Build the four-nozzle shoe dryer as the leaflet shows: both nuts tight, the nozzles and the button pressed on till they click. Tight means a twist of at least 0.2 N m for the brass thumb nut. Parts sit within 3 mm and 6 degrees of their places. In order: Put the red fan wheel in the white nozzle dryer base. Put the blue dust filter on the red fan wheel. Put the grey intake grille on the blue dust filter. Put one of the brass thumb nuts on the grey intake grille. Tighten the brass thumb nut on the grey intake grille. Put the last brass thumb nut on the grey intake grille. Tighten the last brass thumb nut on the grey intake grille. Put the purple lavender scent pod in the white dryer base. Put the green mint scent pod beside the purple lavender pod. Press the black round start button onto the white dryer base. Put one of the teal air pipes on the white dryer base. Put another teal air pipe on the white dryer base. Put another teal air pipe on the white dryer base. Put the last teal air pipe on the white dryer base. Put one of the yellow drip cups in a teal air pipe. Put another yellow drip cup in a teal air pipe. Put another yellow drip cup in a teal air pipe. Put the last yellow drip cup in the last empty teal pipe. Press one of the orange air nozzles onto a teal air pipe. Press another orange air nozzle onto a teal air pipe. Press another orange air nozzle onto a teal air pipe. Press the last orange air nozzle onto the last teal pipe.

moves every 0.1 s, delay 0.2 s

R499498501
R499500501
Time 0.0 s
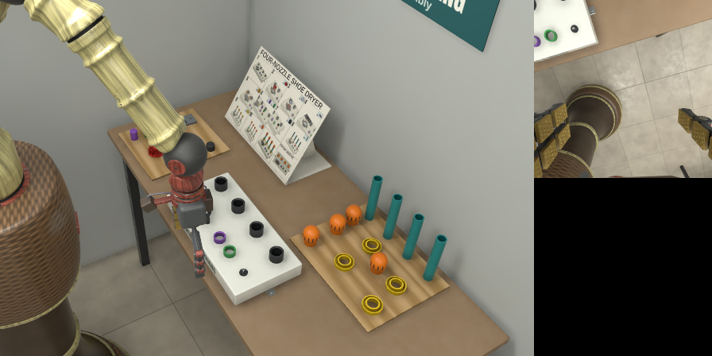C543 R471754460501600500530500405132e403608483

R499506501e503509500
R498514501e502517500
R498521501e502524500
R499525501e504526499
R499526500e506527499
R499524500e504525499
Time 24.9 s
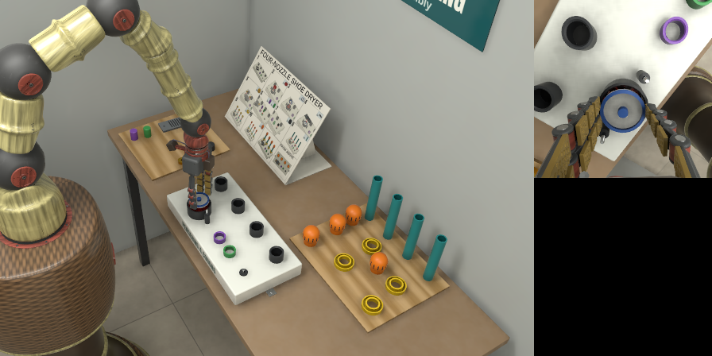C543 R464819568500600500462500407059e426656541

R499504499
R499503498
hold
hold
hold
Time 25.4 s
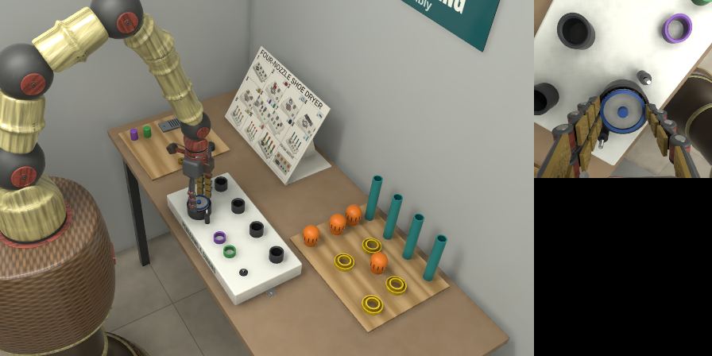C543 R464822567500600500462500407059e427658541

R499499499500500500507
hold
hold
hold
hold
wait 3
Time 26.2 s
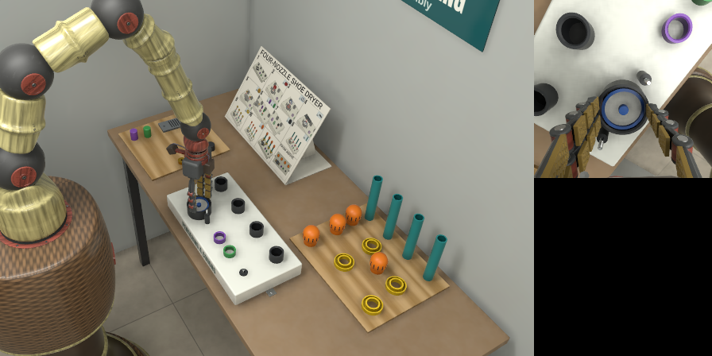C543 R464822567500600500462500407066e427658541

R499496499
R499490499
R499482501500500500495
R498476508500498500500
R496475519500496500500
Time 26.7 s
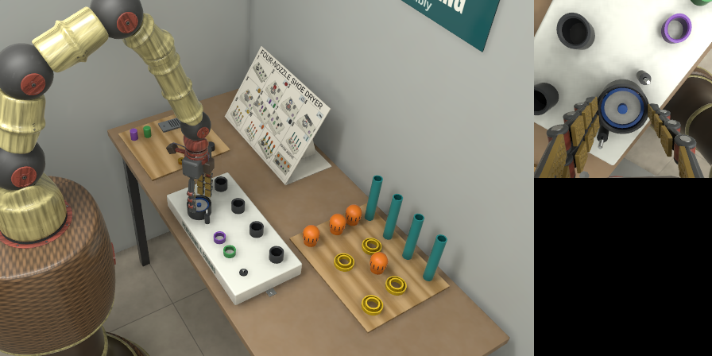C543 R464821567500600500462500407066e427657541

R492481536500493500500
R490489550500491500500
R488497556500489500500
R488500558501488500500
R487503557501488500500
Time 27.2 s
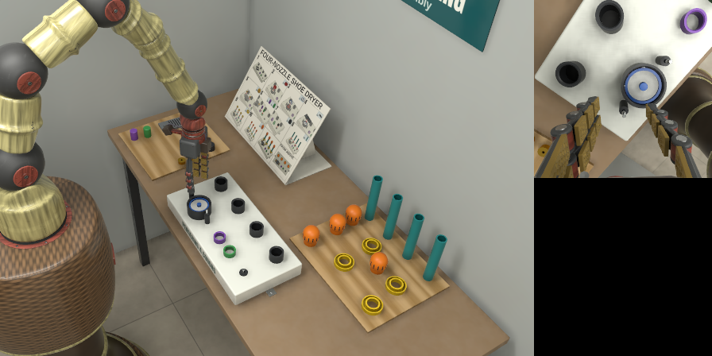C543 R461812581500600499470499404061e420653545

R488504557501487500500
R488505557501487500500
R488507557502487501500
R487508556502487501500
R488509556501487500500
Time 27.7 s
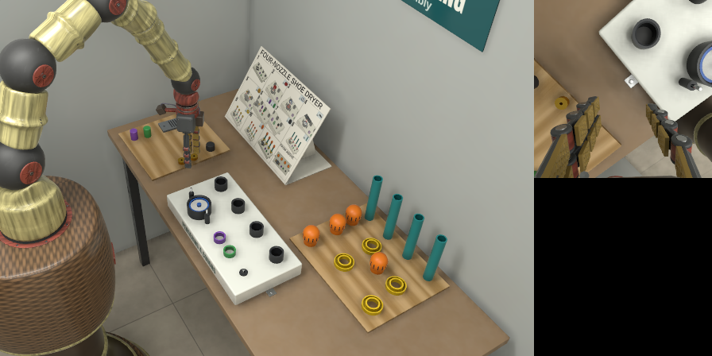C543 R454814610501600499492499400061e415660561

R488510556501487500500
R488510557501487500500
R488511556502486500500
R488511556502487500500
R488512556501487500500
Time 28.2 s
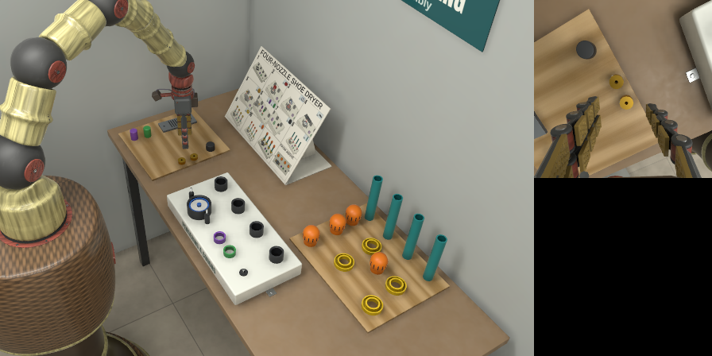C543 R446820642500600499516499401061e411675580

R488512556501488500500
R488513556501488500500
R489514554502489500500
R489514551502490500500
R490514543502492500500
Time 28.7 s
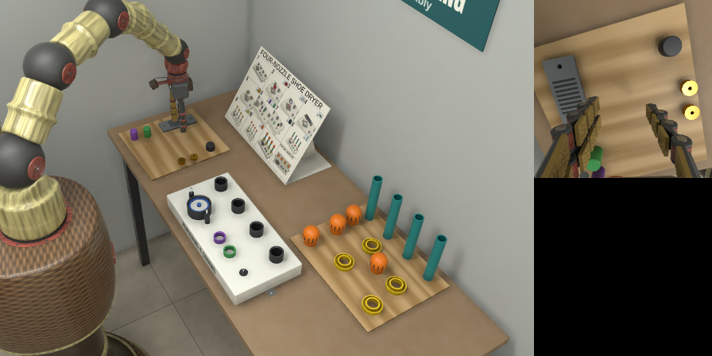C543 R440826668500600499536499407061e407690593

R493511530501494500500
R496508517
R499502506
hold
hold
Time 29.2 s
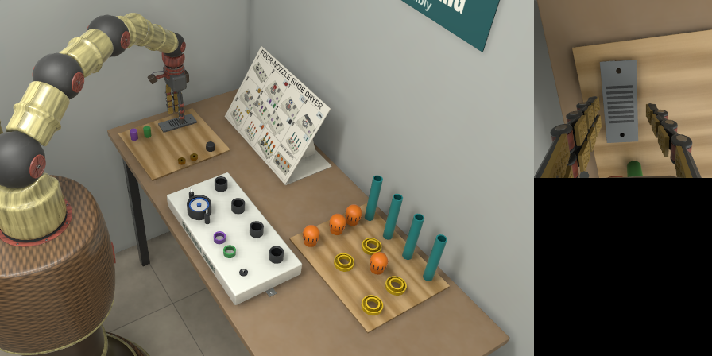C543 R435833688500600499547499412061e404710602

hold
R498506498
R498512498
R498516498
R499512499501500499487
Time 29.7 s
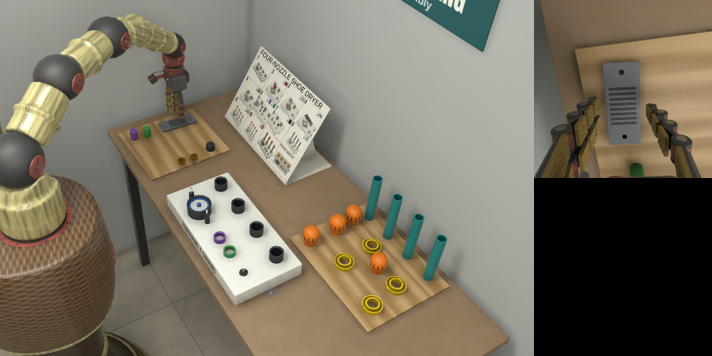C543 R435834688500600500547500412061e404710602

R499508498
hold
hold
hold
hold
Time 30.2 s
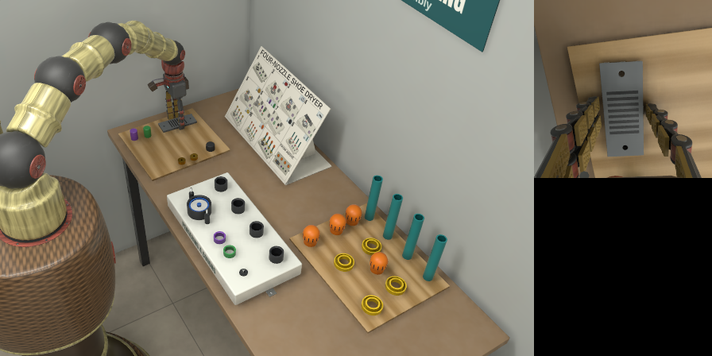C543 R434840687500600500547500412061e404714603

R499499499
hold
hold
hold
R499493497500499500500
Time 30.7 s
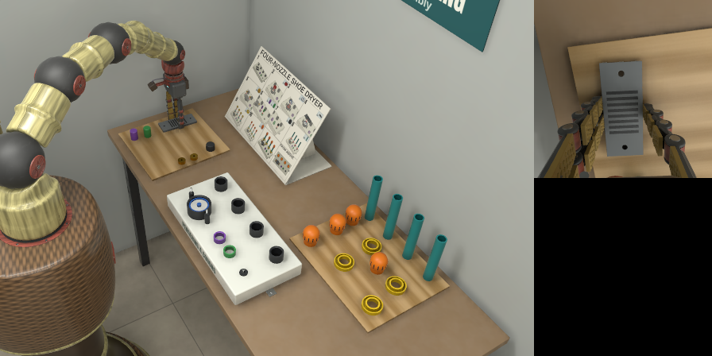C543 R434840687500600500547500412051e404714603

R500487494500498500500
R503480484500494500500
R506477470500490501500
R508475456500485501500
R509476448500483500500
R510479446499481500500
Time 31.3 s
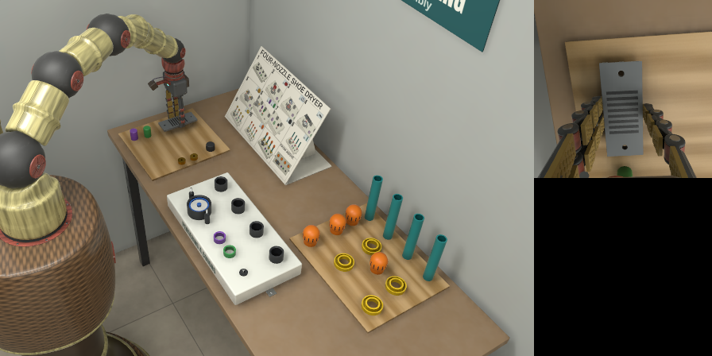C543 R436834680500600501556500417051e406699597

R510481447499480500500
R510484449499480500500
R510484450499480500500
R509485451499481500500
R509485452499480500500
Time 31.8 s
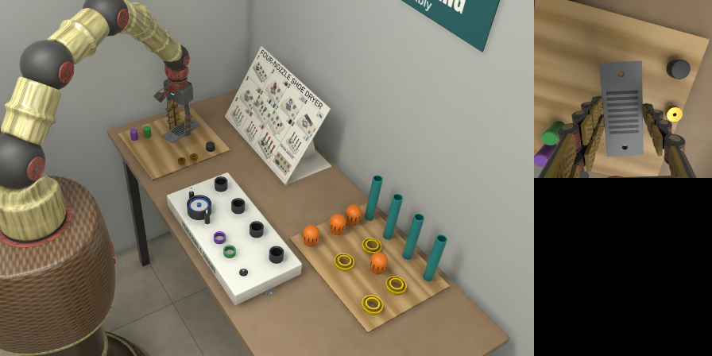C543 R443825654500600501580500440051e410680584

R509486452499480500500
R509487452499480500500
R509488452499481500500
R509488452499480500500
R510488452499480500500
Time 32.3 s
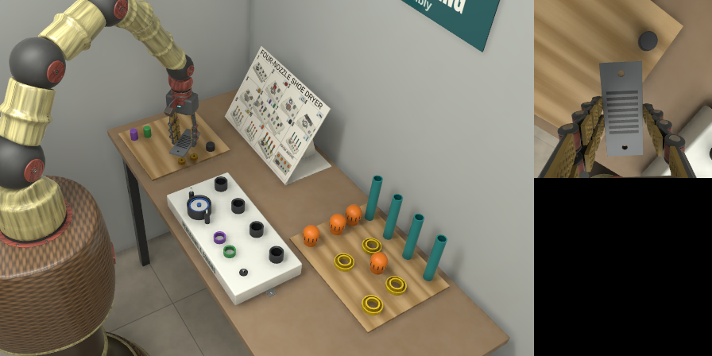C543 R448819630500600501596500471051e413667571

R509488452499480500500
R509489451500481500500
R509490450500481500500
R510490449500481500500
R510490448499480500500
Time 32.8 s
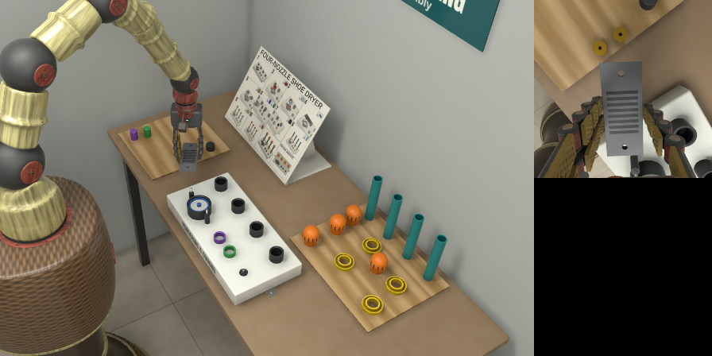C543 R454814609500600501600500502051e415659560

R510492446499480500500
R511494445499480500500
R511497447499482500500
R510500451499485500500
R506505464499489500500
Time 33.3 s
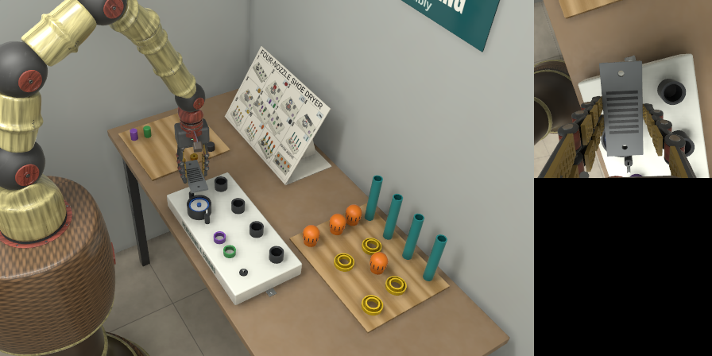C543 R460811583500600501593500536051e419653545

R504507480499493499500
R501506492
R500502498500499500500
hold
hold
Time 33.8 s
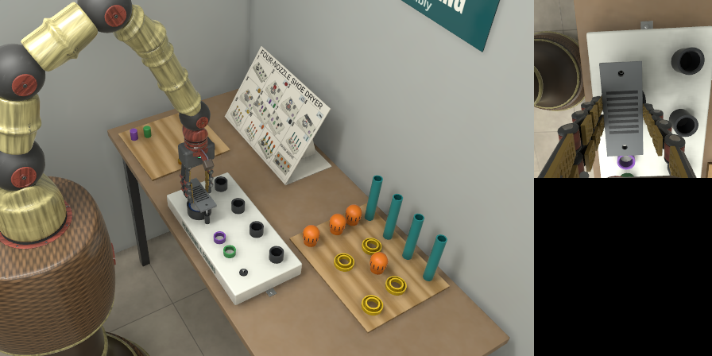C543 R464813568500600500586500551051e422653538

hold
R499499498
R499501499
R499504499
R500504499
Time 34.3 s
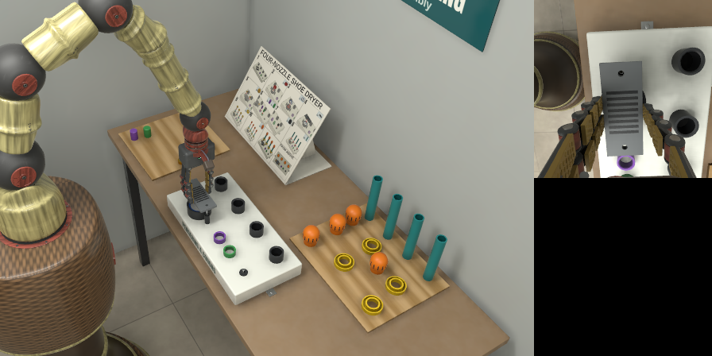C543 R464814567500600500586500552051e423653538

R500504498
R499504498
R499504499
R499504499
R499503499
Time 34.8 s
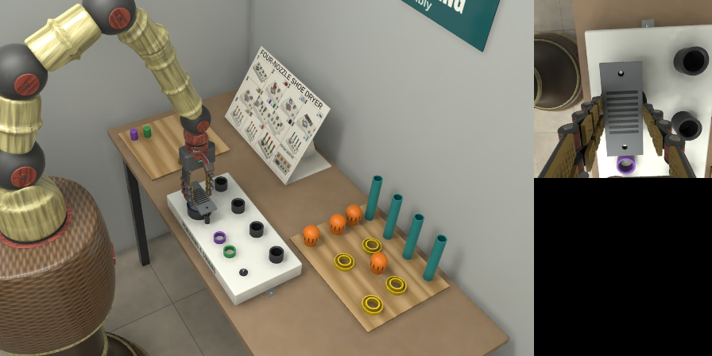C543 R464816567500600500586500552051e424654539

R499504499
R500503499
R500504499
R500503499
R499504499
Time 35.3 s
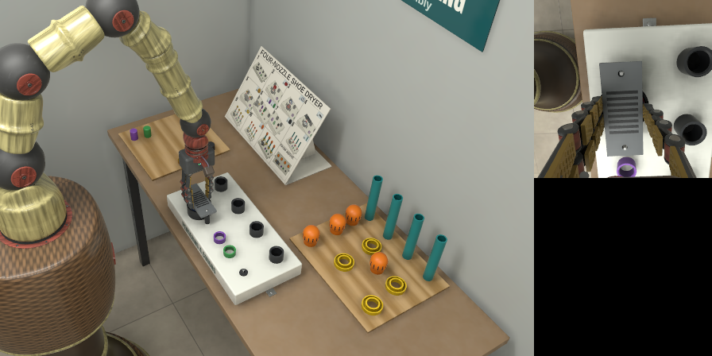C543 R464819567500600500586500552051e425656540

R499502499
R499501499
hold
hold
hold
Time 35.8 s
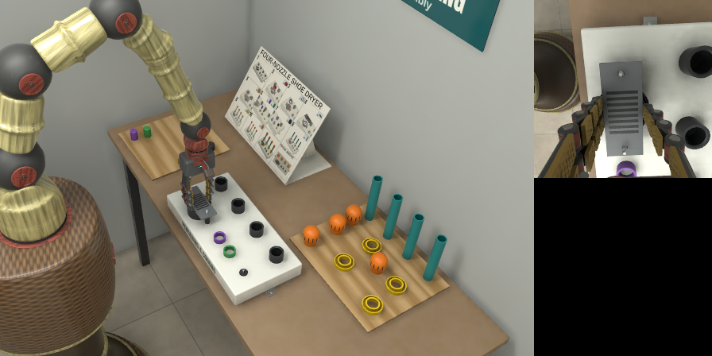C543 R464821568500600500586500552051e426658541

R499498499500500500510
R499498499500500500509
hold
hold
hold
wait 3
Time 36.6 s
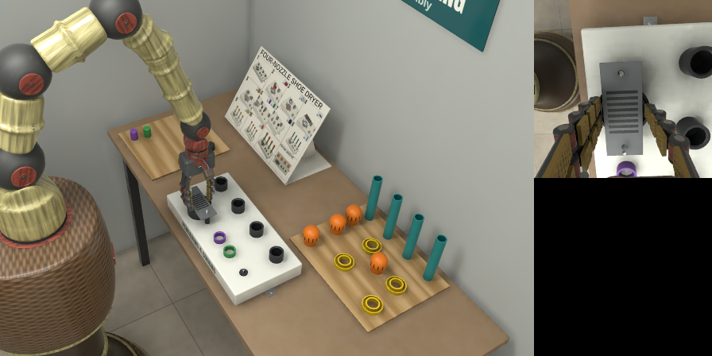C543 R464821568500600500586500552061e426658541

R500495499500501500500
R500488499500502500500
R499481507500506499500
R497477520500512499500
R495479533500517500500
R495486540500519500500
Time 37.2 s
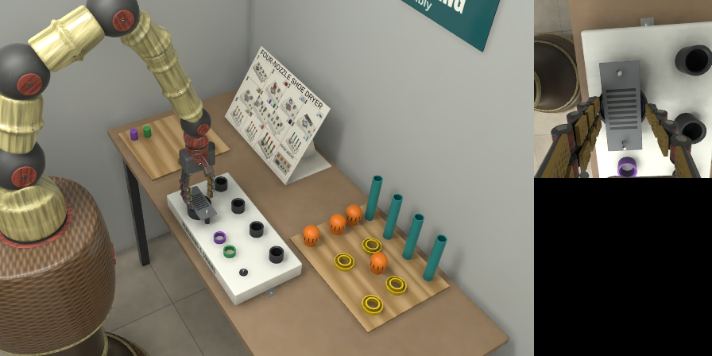C543 R464817569500600500589500546060e423654541

R495494542500520500500
R495499540500520500500
R495501538500520500476
R495502537501520500500
R495504537501520500500
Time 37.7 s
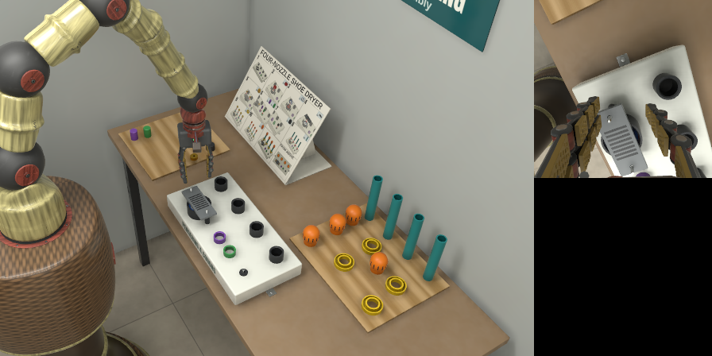C543 R461812590501600499599500514060e419656551

R494505536501520500500
R494507536501520500500
R495507537501520500500
R496508537501520500500
R496509536501520500500
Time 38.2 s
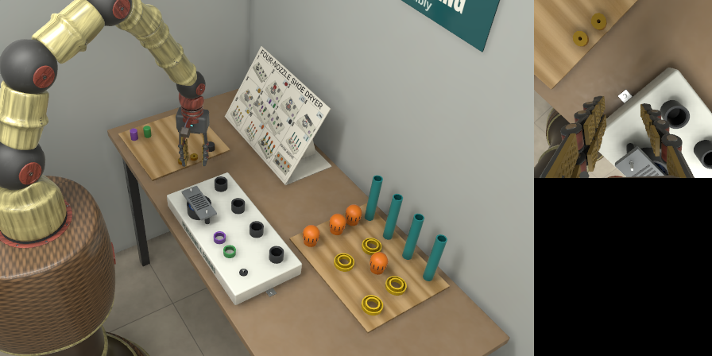C543 R458816609500600500598500479039e418663562

R495511536501520500500
R494513537500520500500
R495517538500519499500
R495521537501519499500
R496521529501516499500
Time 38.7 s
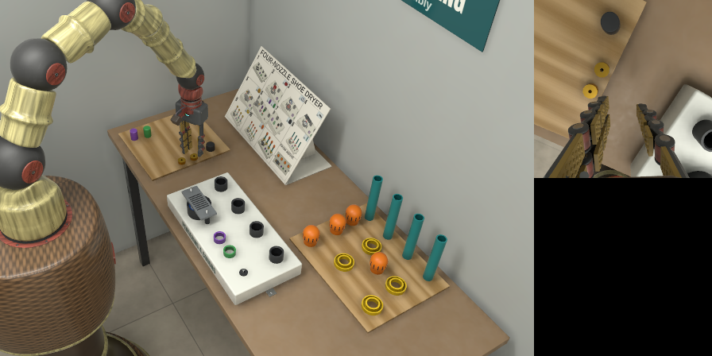C543 R455821626500600499586500450036e417671571

R497518517501511500500
R499511506501506500500
R499504501
hold
hold
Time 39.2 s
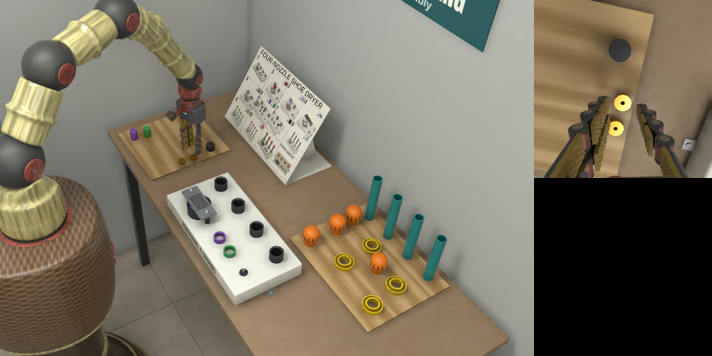C543 R453832639500600499572499430036e417682580

hold
R501501499
R501505499
R501512498
R500516499
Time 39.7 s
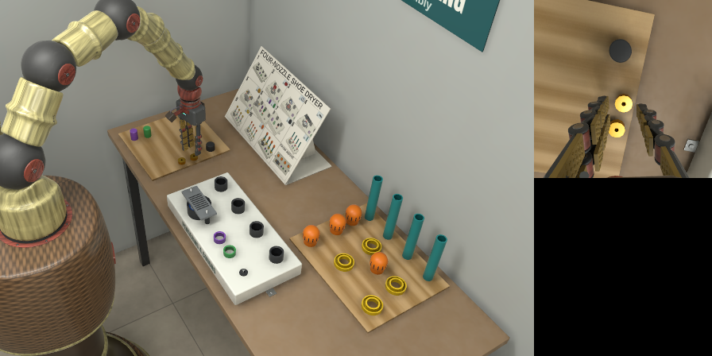C543 R453832639500600500572500430036e417683581

R499514498
R499508499501500500486
R499503498
R500501498
R500499499
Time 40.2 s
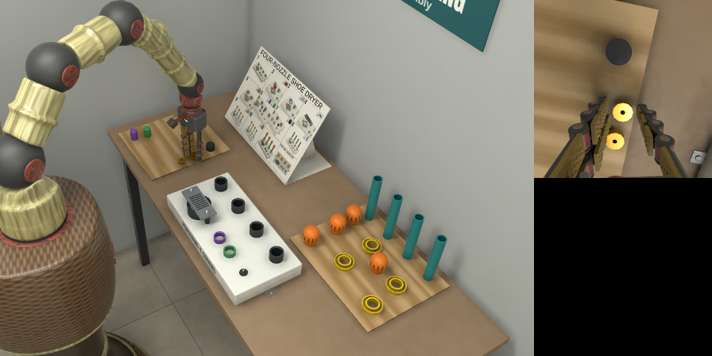C543 R453839639500600500572500430036e419688582

hold
hold
hold
hold
hold
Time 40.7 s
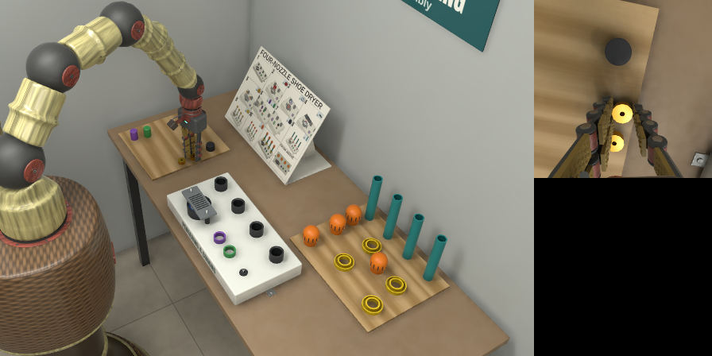C543 R454839639500600500572500430025e419688582

R499498499500500500497
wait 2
R500491499
R500484499
R500476499
R499475495
R501476486500498500500
R504480473500496500500
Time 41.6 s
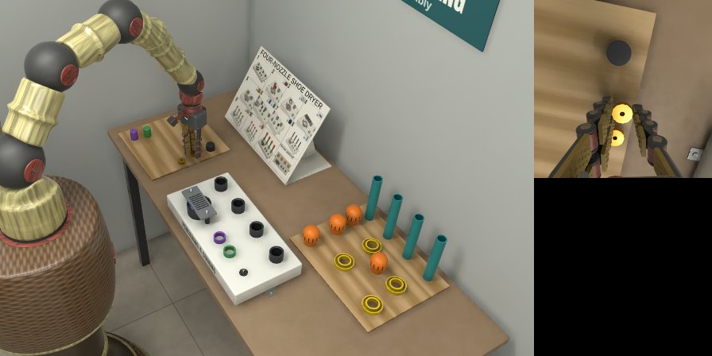C543 R454835639500600500572500430025e418685581

R506481459500493500500
R508479451500491500500
R508479447499490500500
R508480446499490500500
R508481446499489500500
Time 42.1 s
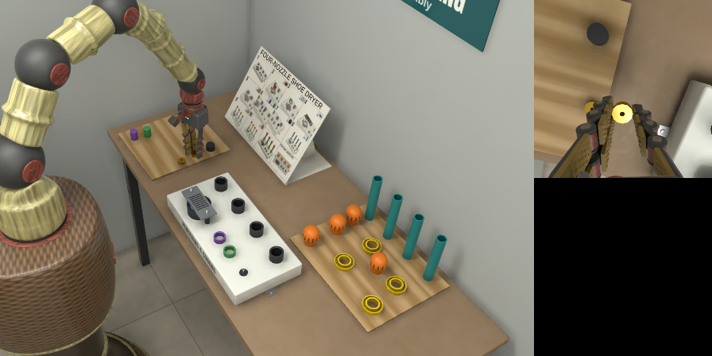C543 R457825625500600501578500437025e419672571

R508482445499489500500
R509482445500488500500
R509483445500488500500
R509484445499489500500
R508486445499489500500
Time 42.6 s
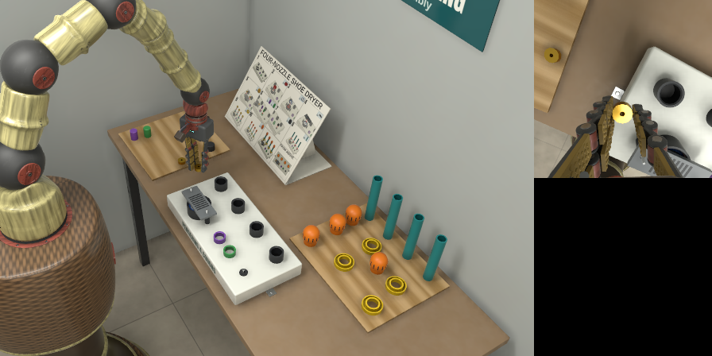C543 R462816598500600501588500453025e421660554

R509487444499489500500
R509490444499490500500
R509494447499491500500
R507499453499492500500
R505505467499494500500
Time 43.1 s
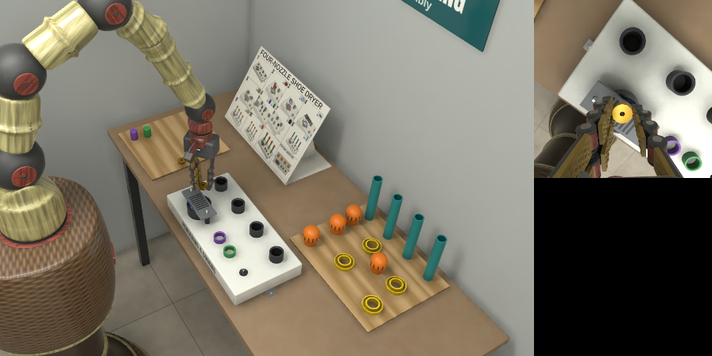C543 R468810570500600501595500470025e422652538

R502508482
R501506493499499500500
hold
hold
hold
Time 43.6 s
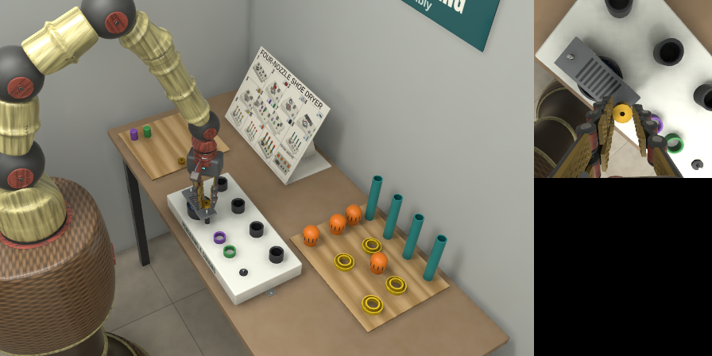C543 R471812556500600500598500478025e425652531

R499500499
R500502499
R500504499
R500504499
R499503499
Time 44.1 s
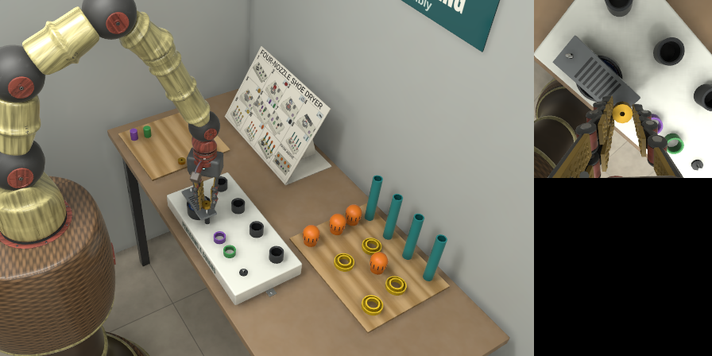C543 R471813556500600500598500479025e426652532

R499502499
R499503499
R499503499
R500503499
R500503499
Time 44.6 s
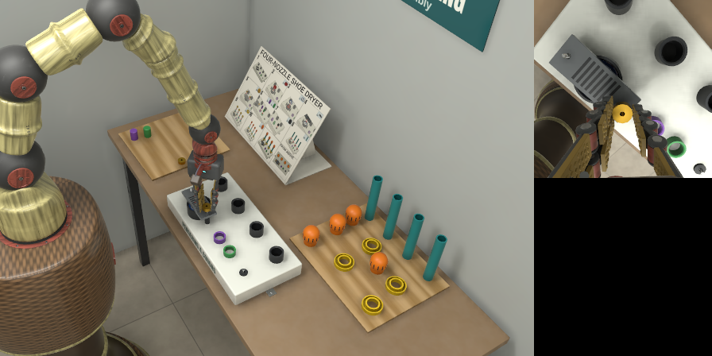C543 R471816556500600500598500479025e428655533

R499503499
hold
R499498499
hold
hold
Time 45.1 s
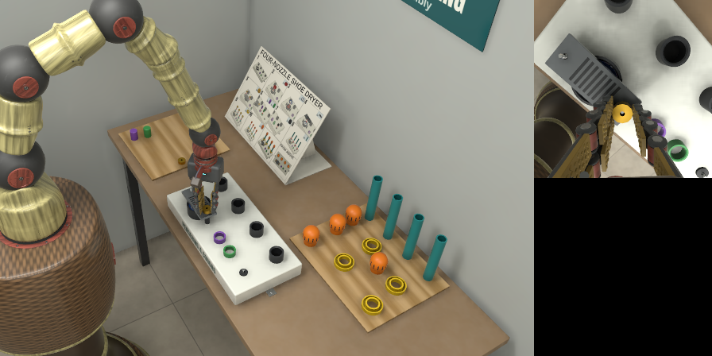C543 R471818556500600500598500479025e428655533

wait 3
R499498499500503500500
R499498499500520500500
R499498499500540500500
R499498499500552499500
R499498499500554499500
R499498499500554500500
R499498499500554500500
